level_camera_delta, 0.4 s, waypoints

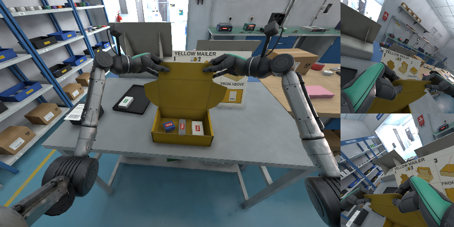R 133 199 467, -92 38 10, 9 -3 100, 0, tips 16 40 123, 20 52 125, 5 52 124, -12 50 121, -28 49 109. L -17 202 483, 92 38 -8, -10 4 -99, 0, tips 16 -39 123, 20 -51 125, 5 -50 125, -12 -49 121, -27 -48 109. Base. Head 6 35. Camera 475, -1 67 74, 100 1 0

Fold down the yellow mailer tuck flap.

R498502481532500497500t504529485i499481491m500494497r501497498l501499500 L498502481532500496500t503470485i499518491m500507496r501504498l500500500 B500500500 E501500
